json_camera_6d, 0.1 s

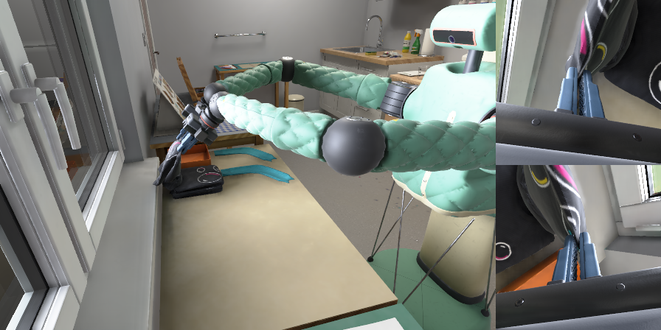R -252 -102 1122, -63 77 7, -74 -58 -34, 6. L -225 -55 1020, -69 66 28, 68 48 56, 5. Base. Camera 577, -4 -89 -45
{"right": {"position": [-0.252, -0.102, 1.122], "rotation": [0.224, 0.266, -0.938, -0.741, -0.579, -0.341], "gripper": 0.006}, "left": {"position": [-0.225, -0.055, 1.020], "rotation": [-0.237, -0.577, 0.781, 0.679, 0.476, 0.558], "gripper": 0.005}, "base": [0.000, 0.000, 0.000]}

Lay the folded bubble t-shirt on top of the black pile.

{"right": {"position": [-0.238, -0.094, 1.130], "rotation": [0.224, 0.267, -0.937, -0.741, -0.578, -0.342], "gripper": 0.004}, "left": {"position": [-0.211, -0.046, 1.028], "rotation": [-0.238, -0.578, 0.781, 0.681, 0.474, 0.558], "gripper": 0.003}, "base": [0.000, 0.000, 0.000]}
